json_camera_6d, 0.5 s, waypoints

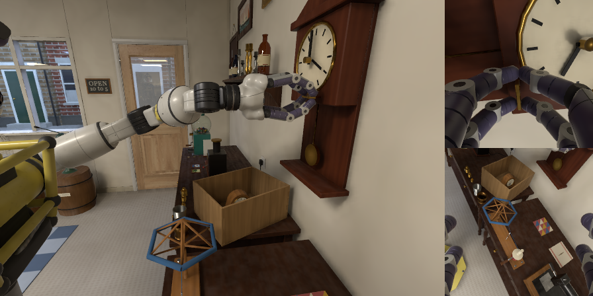R -315 -56 210, 47 40 79, 88 -21 -43, 202, tips 29 -117 235, 29 116 235, -29 116 235, -29 -116 235. L 284 -177 702, 99 -5 14, 1 -91 -41, 0, tips 30 10 236, 29 -12 236, -29 -15 235, -29 16 236. Camera 1479, -1 -96 -29
{"right": {"position": [-0.315, -0.056, 0.210], "rotation": [0.006, -0.895, 0.446, 0.881, -0.207, -0.425], "gripper": 0.202, "thumb": [0.029, -0.117, 0.235], "index": [0.029, 0.116, 0.235], "middle": [-0.029, 0.116, 0.235], "ring": [-0.029, -0.116, 0.235]}, "left": {"position": [0.284, -0.177, 0.702], "rotation": [-0.145, -0.409, 0.901, 0.009, -0.911, -0.412], "gripper": 0.000, "thumb": [0.030, 0.010, 0.236], "index": [0.029, -0.012, 0.236], "middle": [-0.029, -0.015, 0.235], "ring": [-0.029, 0.016, 0.236]}}

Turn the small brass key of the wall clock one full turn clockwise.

{"right": {"position": [-0.314, -0.056, 0.211], "rotation": [0.006, -0.895, 0.446, 0.881, -0.206, -0.425], "gripper": 0.202, "thumb": [0.029, -0.117, 0.235], "index": [0.029, 0.116, 0.235], "middle": [-0.029, 0.116, 0.235], "ring": [-0.029, -0.116, 0.235]}, "left": {"position": [0.285, -0.182, 0.693], "rotation": [-0.073, -0.974, 0.213, 0.121, -0.220, -0.968], "gripper": 0.000, "thumb": [0.030, 0.007, 0.234], "index": [0.029, -0.006, 0.233], "middle": [-0.029, -0.009, 0.233], "ring": [-0.029, 0.011, 0.234]}}
